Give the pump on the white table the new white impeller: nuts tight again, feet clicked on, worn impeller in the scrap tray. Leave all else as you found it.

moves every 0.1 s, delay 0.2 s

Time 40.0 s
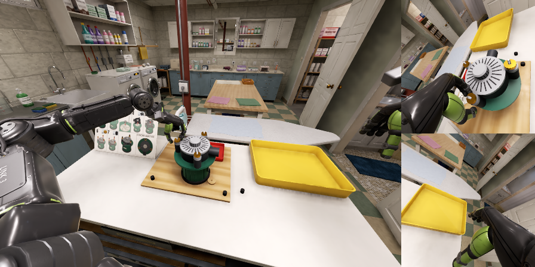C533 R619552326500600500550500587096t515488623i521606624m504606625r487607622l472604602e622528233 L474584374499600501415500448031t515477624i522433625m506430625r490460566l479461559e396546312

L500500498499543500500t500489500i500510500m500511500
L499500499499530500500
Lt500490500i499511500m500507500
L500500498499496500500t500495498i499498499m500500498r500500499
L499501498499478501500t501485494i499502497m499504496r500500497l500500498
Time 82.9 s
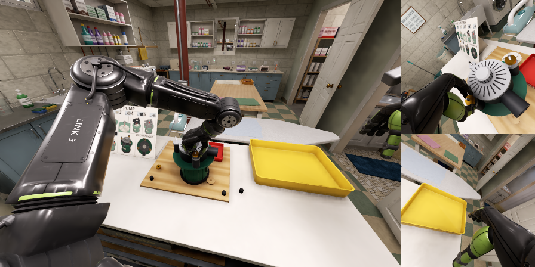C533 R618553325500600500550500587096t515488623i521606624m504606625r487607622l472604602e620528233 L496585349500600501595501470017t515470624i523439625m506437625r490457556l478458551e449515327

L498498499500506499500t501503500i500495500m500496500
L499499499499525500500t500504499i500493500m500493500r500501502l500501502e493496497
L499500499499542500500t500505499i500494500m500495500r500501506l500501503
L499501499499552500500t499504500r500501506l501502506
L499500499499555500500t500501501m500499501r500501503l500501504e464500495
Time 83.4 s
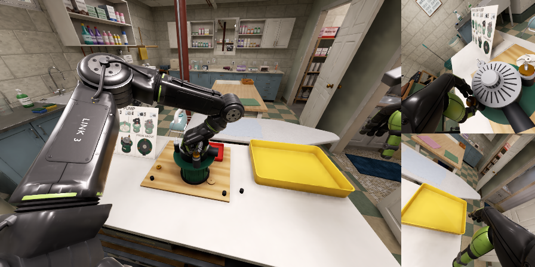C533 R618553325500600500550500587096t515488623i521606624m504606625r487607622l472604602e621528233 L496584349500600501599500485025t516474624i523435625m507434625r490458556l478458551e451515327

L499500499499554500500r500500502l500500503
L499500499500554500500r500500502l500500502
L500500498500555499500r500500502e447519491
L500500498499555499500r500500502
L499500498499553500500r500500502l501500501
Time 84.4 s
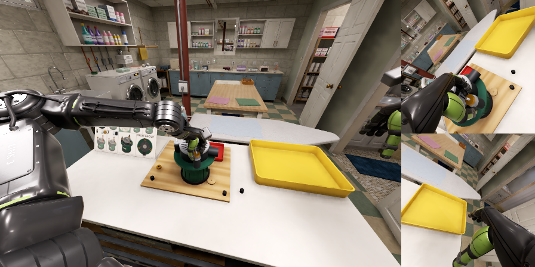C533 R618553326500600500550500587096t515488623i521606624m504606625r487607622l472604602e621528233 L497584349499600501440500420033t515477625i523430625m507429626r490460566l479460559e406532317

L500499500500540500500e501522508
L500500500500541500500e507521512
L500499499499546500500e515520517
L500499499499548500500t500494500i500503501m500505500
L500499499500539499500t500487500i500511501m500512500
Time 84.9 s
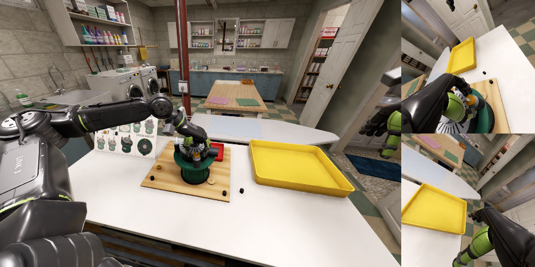C533 R618553326500600500550500587096t515488623i521606624m504606625r487607622l472604602e621528233 L497584350499600501401500487033t515477625i523430625m507429626r490460566l479461560e403543319

L500498499500525499500i500511500
L500498498500512500500t500495499i500502499m500502499l500500499
Lt501488496i499502498m499503497r500500497l500500498
Lt502480492i499506496m499506495l501500497
Lt502479492i499508497m499507496r500500497
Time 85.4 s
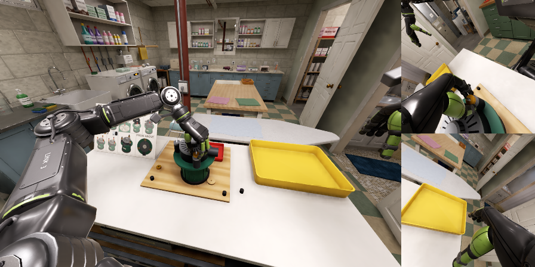C533 R618553325500600500550500587096t515488623i521606624m504606625r487607622l472604602e621528233 L497584349501600500411501545019t515471626i524436626m507437626r490460566l479461560e412547326

Lt502479492i499510497m500510496r500500497l501499497
L501498498500494500500t502480493m500510497r500500497
L501498498501485500500r500500497l500500498
L501498498501470501500t503479493r500500497l500500498
L500498498500457500500
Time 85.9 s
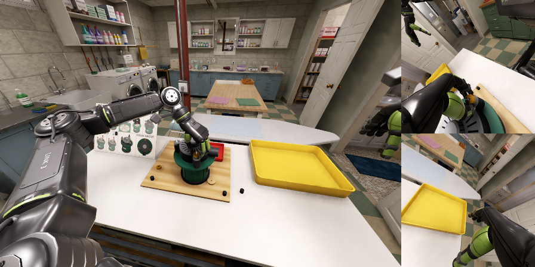C533 R618553325500600500550500587096t515488623i521606624m504606625r487607622l472604602e621528232 L496584349500600500409501542017t515469624i524437625m506438624r490460561l479460555e411547326

L500498498500454500500r500499498l500499498e480495484
L501498498501455500500
L501499498501456500500
L501499498501456500500r499499498l500499499
L501498498500456500500
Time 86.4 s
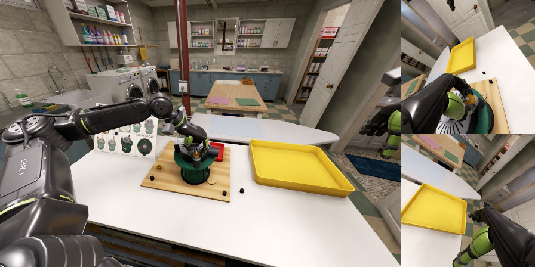C533 R618553325500600500550500587096t515488623i521606624m504606625r487607622l472604602e621528233 L497584350499600500404500471017t515469624i524437625m506438625r490459558l479460552e402545319

L500498498500454500500
L500498499501451501500r500498499l500499499e528478516
L500498499501449501500
L500498499501446501500
L500498500501444501500e554477520
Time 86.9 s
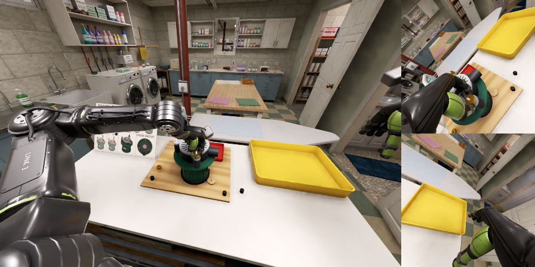C533 R618553326500600500550500587096t515488623i521606624m504606625r487607622l472604602e621528233 L497584349501600500460500408017t515469624i524437625m506438625r490458556l478458551e409539322

L499498500501444502500e555470512
L499498500500445502500e554462502
L498497500500445501500e552458493
L498497501501444501500e547467491
L497496501501444501500e540482494
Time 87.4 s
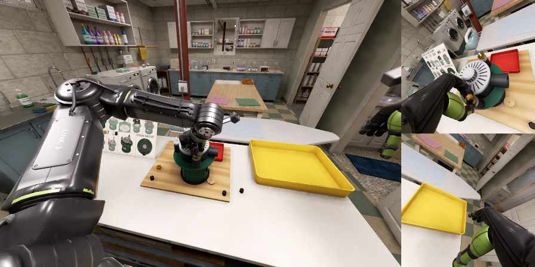C533 R618553326500600500550500587096t515488623i521606624m504606625r487607622l472604602e621528233 L497585349501600500549500413017t515469624i524437625m506438625r490457556l478458551e435524330

L497496501501453500500t502489497i499505499m500505498e527494498
L497497501501469500500t500499500i500499500m500501500e517498499
L497497500t500502500i500498500m500498500e510494497
L498497500500504500500t501503500i500495500m500496500e504492495
L498498500499522500500t501505499i500494500m500492499r500501502l500501501e495493495
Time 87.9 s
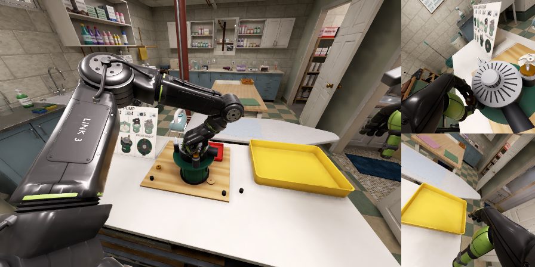C533 R618553325500600500550500587096t515488623i521606624m504606625r487607622l472604602e620528233 L496584349500600501600500492019t514471625i524437625m506438625r490457556l478458551e452515327

L498499499499541501500t501505499m500493500r500504504l501503503
L499499499499552500500i500497500m500496500r500501505l501502506
L499500499499554500500t500501500r500501503l501502505
L499500499500554500500r500499505l500500502
L499500498500555500500l500500502
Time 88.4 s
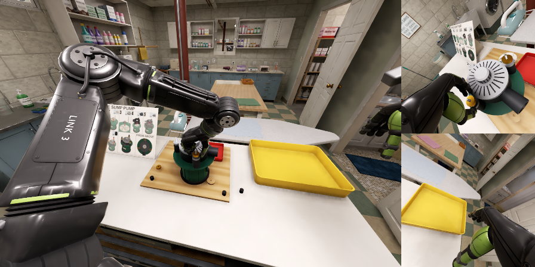C533 R618553325500600500550500587096t515488623i521606624m504606625r487607622l472604602e620528233 L496584350500600500583500444033t515478624i524430625m506429625r490460559l478460554e445511324

L500500498499555500500
L500500498499555499500r500500502
L499500499500553499500l500500502
L499499499500550499500r500501501
L500500499500547499500r500501501
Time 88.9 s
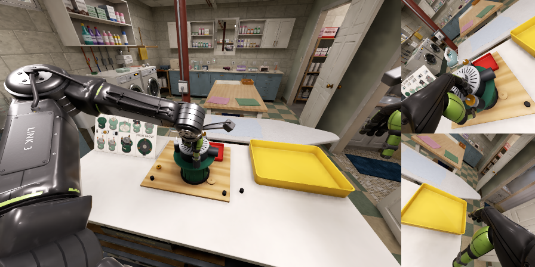C533 R618553326500600500550500587096t515488623i521606624m504606625r487607622l472604602e621528233 L497584349500600500493500400033t515478624i524430625m506429625r490459564l478461558e419521321

L500500499499545499500
L500499500499542500500l501500500
L500499500499541499500
L500499500500541499500e500520506
L500499500500541500500e506523512
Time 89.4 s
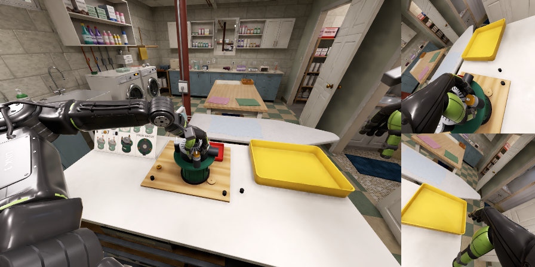C533 R618552326500600500550500587096t515488623i521606624m504606625r487607622l472604602e621528233 L497584349499600501418500442033t515478624i524430625m506429625r490460566l478461559e403536317

L499500499500545500500e515520517
L500499499500549500500t500497500i500502500m500503500
L500499499500540500500t500489500i500511500m500511500
L501498499500526500500m500511500
L500498498500507500500t500497500i500502500m500501500
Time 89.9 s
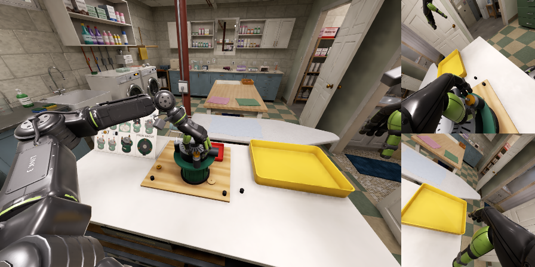C533 R618553326500600500550500587096t515488623i521606624m504606625r487607622l472604602e621528233 L497584350500600501402500522032t515477624i524430625m506430625r490460566l479461559e408546323

L499499498500490500500t501494498i499500499m500501498r500500499l500500499
L499499498500473500500t501485495i498503498m500504497r500500497l500500497
L500499498500459500500t502480493i498508497m500509496
L500498498501454500500t503482494r500500497l501500497
L501498498501454500500t503482494i499510497m500510496r500500497l501499498
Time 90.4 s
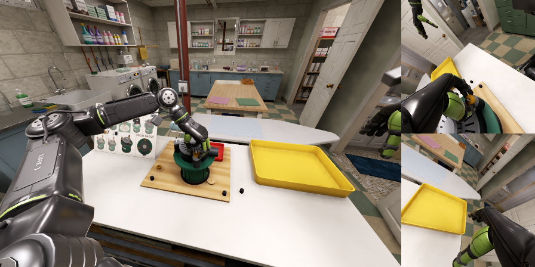C533 R618553325500600500550500587096t515488623i521606624m504606625r487607622l472604602e621528233 L496584349500600500403500524019t514470624i524436625m506436624r490460565l479461558e408546323

L501498499500455500500r500500497l501499498
L501498499500456500500m499510497r500500497l500500498
L500498498501456500500r500500497l500500498e507488504
L500498498501454500500
L500498499501452501500r500499498l500499498
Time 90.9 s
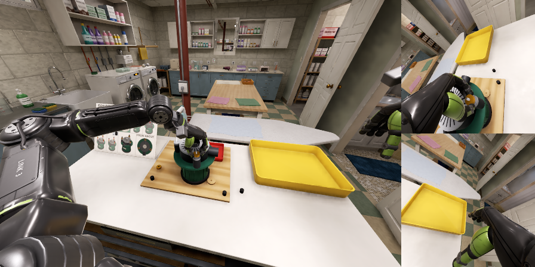C533 R618553326500600500550500587096t515488623i521606624m504606625r487607622l472604602e621528233 L496584350500600499414499449017t514469623i524437624m507437624r490460561l479460555e402545319

L500498499501450501500e538478520
L500498500501447501500
L499498500501445501500r499499499l500499499e553476519
L499498500501444501500e555467511
L499497500501444502500e555458501
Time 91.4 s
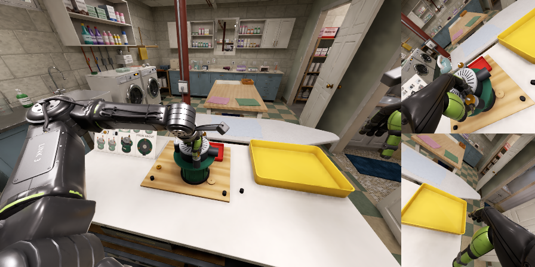C533 R618553326500600500550500587096t515488623i521606624m504606625r487607622l472604602e621528233 L497584349501600500497500400016t515469624i524437625m505438625r491459557l479459552e418535327

L498497500501445501500m500508497r500498499e552460494
L498497500501444501500e546471493
L497496500500444500500e540482495
L497496500500452500500t501490497i499505499m500504498e530490497
L497497500500467500500t500499500i500501500m500501500r500501500e520493496
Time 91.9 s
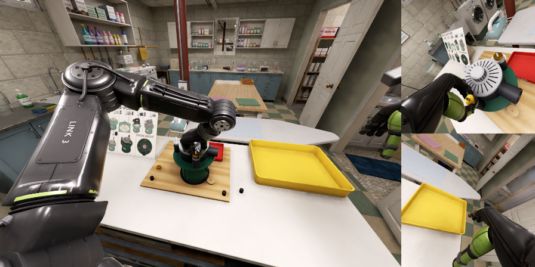C533 R618553326500600500550500587096t515488623i521606624m504606625r487607622l472604602e620528233 L497584349501600501579500438016t515469624i524437625m505438625r490458556l478458551e444517328

L497497500500482500500t500502500i500498500m500498500
L498497499500493500500t501503500i500495500m500496500e507497498
L498498500500498500500t501504500i500493500m500492500r500501502l500501501
L499499500t501504500r500501504l500502504
Lt501504500m501496500l500501503
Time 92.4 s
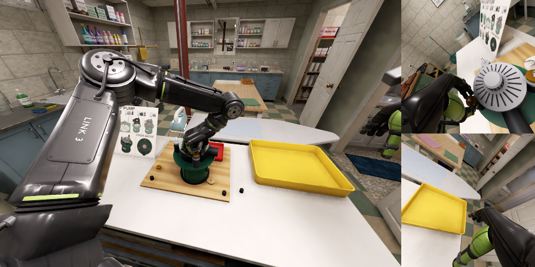C533 R618552325500600500550500587096t515488623i521606624m504606625r487607622l472604602e621528233 L496584349500600500600500498022t514473624i524435625m505436625r490458556l478458551e453513326

Lt501502500r500501506l501501505
L499499499500501500500l501501504
L499499499500507500500r500501504l501501504
L499499499500515500500r500500502l500500502
L499499499500531500500r500500502l500500502
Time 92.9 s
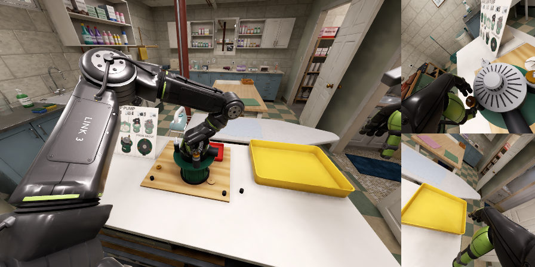C533 R618553325500600500550500587096t515488623i521606624m504606625r487607622l472604602e621528233 L496584349500600500600500498033t515478624i524430625m506430625r490460563l479460557e454513326

L498499499500546500500i499499500
L499500499499553500500e469497495
L499500499499554500500
L499500498500554500500
L500500498500555500500e447524499
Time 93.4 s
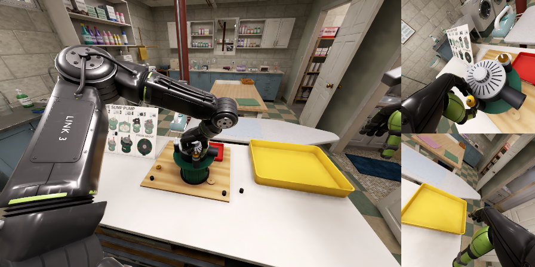C533 R618553325500600500550500587096t515488623i521606624m504606625r487607622l472604602e621528233 L496584350500600500578500437033t515478624i524429625m506430625r490460566l479461560e444512324

L500500499499555500500
L499500499499554500500
L499499499500551499500e451531487
L499500499500549499500
L500500499499546499500
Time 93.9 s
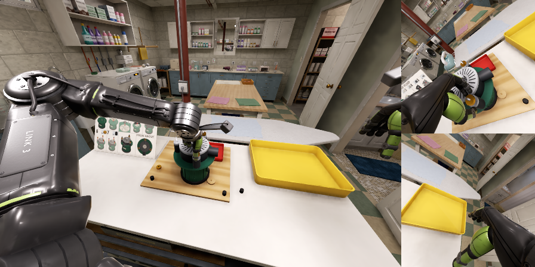C533 R618553326500600500550500587096t515488623i521606624m504606625r487607622l472604602e621528233 L497584349499600500485500401033t515478624i523429625m506430625r490460566l479461560e416524321

L500499499499544499500
L500499500499542499500
L500499500500542499500e498517503
L500499500500542500500e504519509
L499499499500544500500e512521515
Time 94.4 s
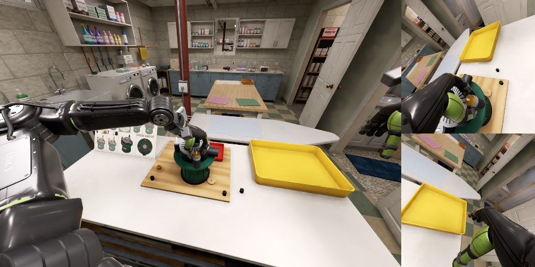C533 R618553326500600500550500587096t515488623i521606624m504606625r487607622l472604602e621528233 L497584350499600500415500448033t515478624i523429625m506430625r490460566l479461560e402537317

L500500499499548500500
L500499499499546500500t500491500i500508500m500509500
L501498499500533499500t500489500i500510500m500512500
L500498498500516499500t500489500i500510500
L499499498501499500500t499502500i500504500m500501500
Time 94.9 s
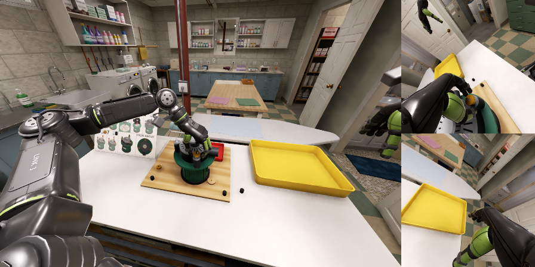C533 R618552326500600500550500587096t515488623i521606624m504606625r487607622l472604602e621528233 L497584350500600500402500522033t515477624i523429625m506430625r490460566l479461560e409545324

L499500498501482501500t500494498i500501499m500503498
L499500499500466501500t501486495i499504498m500507496r500500497l500500497
L499499499500455500500t502478493i499507498m499512495l501500497
L500499499501453499500i499507498r500500497e484496486
L500499499501455499500i499508498m499513495r500500497l501499497
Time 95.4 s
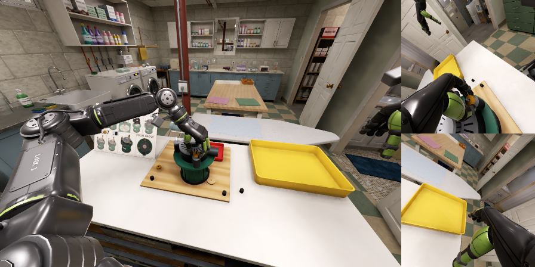C533 R618552325500600500550500587096t515488623i521606624m504606625r487607622l472604602e621528233 L496584349499600500401499516018t515471624i524438625m507437625r490460565l479461559e407545323

L500499499500456500500r500500497
L500499499500456500500r500500497l500500498
L500499499500455500500r500500497l500500498
L499499499500453500500e522480512
L499499499500451500500r500499498l500499498
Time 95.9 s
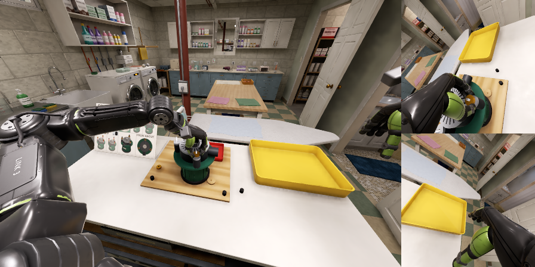C533 R618553326500600500550500587096t515488623i521606624m504606625r487607622l472604602e621528233 L497584350500600500418500442017t515469624i524439625m506437626r490460561l479460555e403543319

L499499499501448501500
L499498499501446501500e551476520
L499498499500445500500i498508497r499499499l500499499e553475515
L499498499500444500500e554467506
L498498499501445501500e553463498
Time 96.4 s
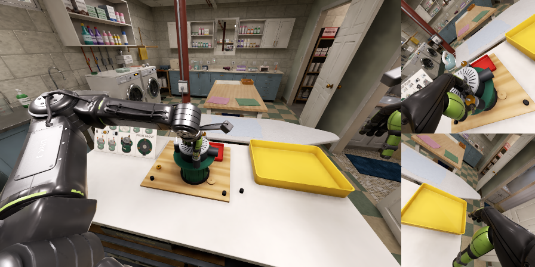C533 R618553326500600500550500587096t515488623i521606624m504606625r487607622l472604602e621528233 L497584350500600500507500400017t516470624i524439625m506437626r491459558l479459552e421531327

L498497499501445501500r500499499e547472496
L498497500501445500500e541481496
L498498500501447499500e534490497
L498498500501460499500e523494498
L498499499500476500500e515495497
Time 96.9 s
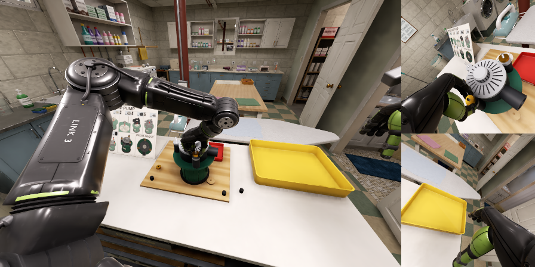C533 R618553325500600500550500587096t515488623i521606624m504606625r487607622l472604602e620528233 L496584349500600500590500457016t517470624i523439625m506438625r490458556l478458551e446516327

L499499499500488500500
hold
hold
Lt499480493m500511495r500499499
hold
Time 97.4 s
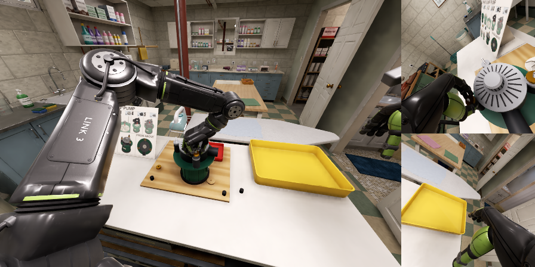C533 R618553325500600500550500587096t515488623i521606624m504606625r487607622l472604602e621528233 L497584349500600501600500499016t517470624i523439625m506438625r490458556l478458551e454514326

L499495499
L499491499
L499484499
L500479499e501491494
L500479499e502489492
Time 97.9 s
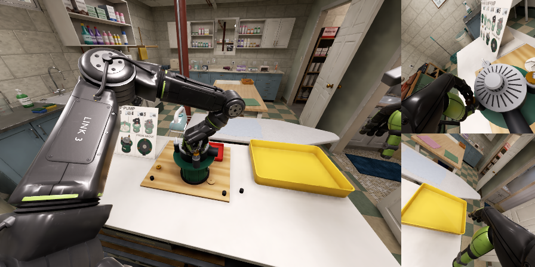C533 R618553325500600500550500587096t515488623i521606624m504606625r487607622l472604602e621528233 L497582349500600501600500498016t516470624i523439625m506438625r490457556l478458551e453513326

L499483499e503490493
L499491499e502494496
hold
hold
L499499499
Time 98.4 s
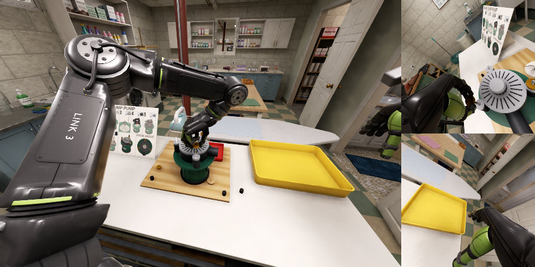C533 R618553326500600500550500587096t515488623i521606624m504606625r487607622l472604602e621528233 L497573349500600501600500498016t516470624i523439625m506438625r490457556l478458551e454508322

L498499499
L495498499500503500500t499480494i499507498
L490498500500508500500
L482500502500516499500
L474503503500524499500
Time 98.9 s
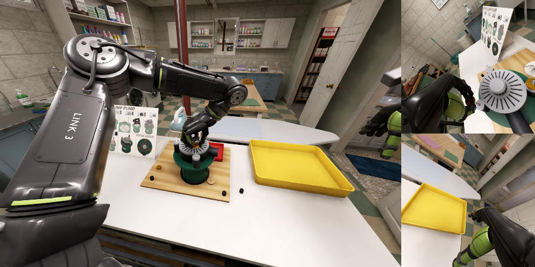C533 R618553325500600500550500587096t515488623i521606624m504606625r487607622l472604602e621528233 L496574349500600501600500498016t516470624i523439625m506438625r490457556l478458551e453508322

L468509504499531500500
L466515504499535500500
L467520504500537500500e447517493
L470524503500537500500e444528493
L473527502500537500500e440550496
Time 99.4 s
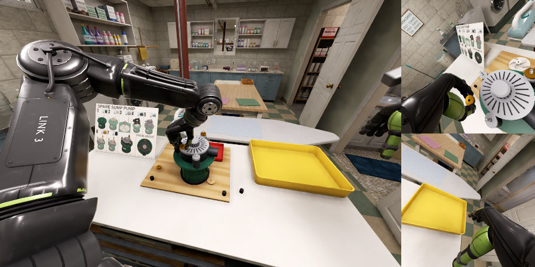C533 R618553325500600500550500587096t515488623i521606624m504606625r487607622l472604602e621528233 L482577352501600500587499450017t515470624i523439625m506438625r490457556l478458551e432511321

L475528502500538500500e438566492
L476529503500537499500e440572481
L476530503500537500500e447566469
L477532502501537500500
L480532501501537499500
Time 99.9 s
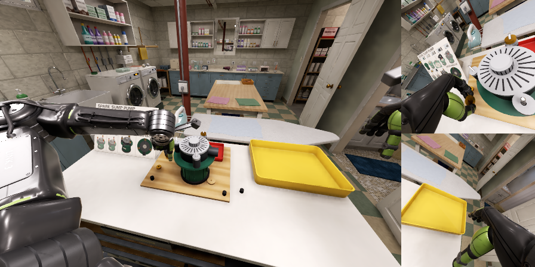C533 R618553326500600500550500587096t515488623i521606624m504606625r487607622l472604602e621528233 L468592354501600499533499406017t515470624i523439625m506438625r490457556l478458551e400539315

L483533501500537499500
L484534502500537499500
L486536502500537499500
L488536501501536499500e493504483
L492533501501532499500e498494497
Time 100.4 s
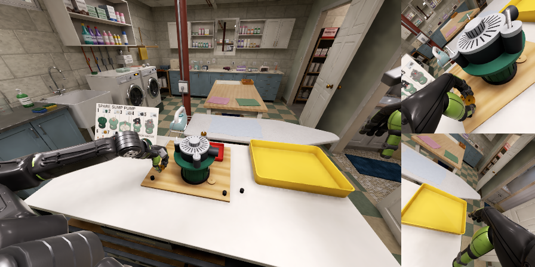C533 R618552326500600500550500587096t515488623i521606624m504606625r487607622l472604602e621528233 L457610356500600499464499407017t515470624i523439625m506438625r490457556l478458551e382563293

L495528500500526499500e502490507
L498522500500515500500e503492509
L499518500501505500500
L500513498
L500509498
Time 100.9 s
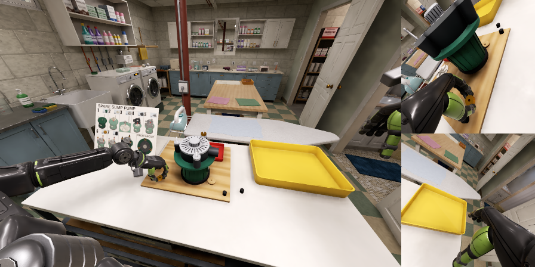C533 R618553326500600500550500587096t515488623i521606624m504606625r487607622l472604602e621528233 L453628357500600500422500437017t515470624i523439625m506438625r490457556l478458551e381562291

hold
L500501499
hold
hold
L500500499t500484495i499505498m499510496
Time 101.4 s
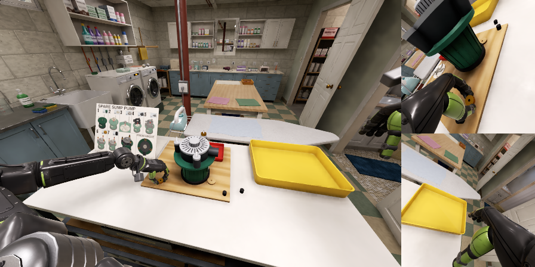C533 R618553326500600500550500587096t515488623i521606624m504606625r487607622l472604602e621528233 L453633357500600500422500438017t515470624i523439625m506438625r490457556l478458551e382561292

Lt500494498i500502499m500504498
Lt500501500i500499500m500499500
Lt500503500i500497500m500497500
Lt500505500i500495500m500495500
L500499498t500510500i500489500m500489500r500501502l500501503
L500494498t499510500i500492501m500489500r500502506
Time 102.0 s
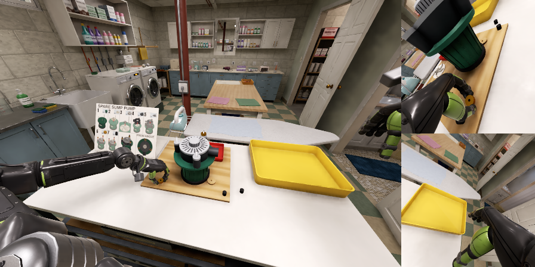C533 R618553326500600500550500587096t515488623i521606624m504606625r487607622l472604602e621528233 L453633357500600500422500438020t516472624i524437625m506436625r490457556l478458551e382561292

L500486499t499508500m500491500r500501505l501502506
L501473500500503500500t500501500m500498500r500501503
L501462499500506500500t500498500m500502500r500502503l500500503
L503453500500511500500m500503500r500502503l500500502
L504448501500515500500r500501503
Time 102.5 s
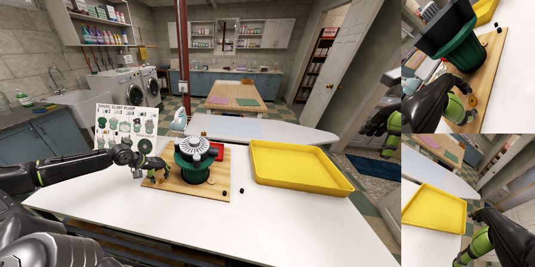C533 R618553326500600500550500587096t515488623i521606624m504606625r487607622l472604602e621528233 L453627357500600500421500439041t515482624i524428626m506424625r490459561l479461557e381561290

L507447504500517500500t500499500
L509447506500517500500l500500501
L513448507500517500500r500499501
L517450509500517500500r500499501
L523453512499517500500
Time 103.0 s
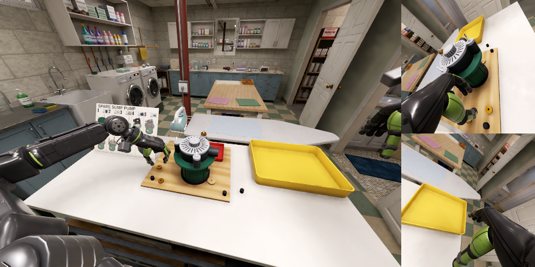C533 R618553326500600500550500587096t515488623i521606624m504606625r487607622l472604602e621528233 L455600359500600500407500463037t515480624i524428626m506427625r490461565l478461559e383559295

L528457515499517500500e530473538
L533464518500517501500e535471537
L537470521501517501500e541471536
L541480523501517500500
L544488524501516500500
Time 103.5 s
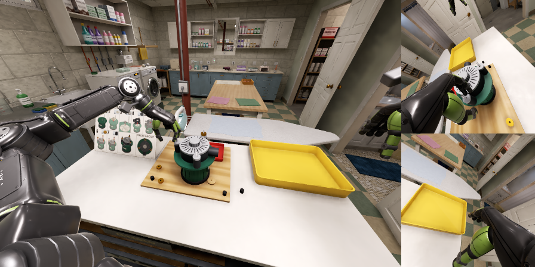C533 R618553326500600500550500587096t515488623i521606624m504606625r487607622l472604602e621528233 L469575366500600500400500495037t515479624i524428626m506427625r490460566l478461560e397546314

L545497524500516500500
L544503524500517500500
L539508522501515500500
L533510518502512500500
L523508512501509500500
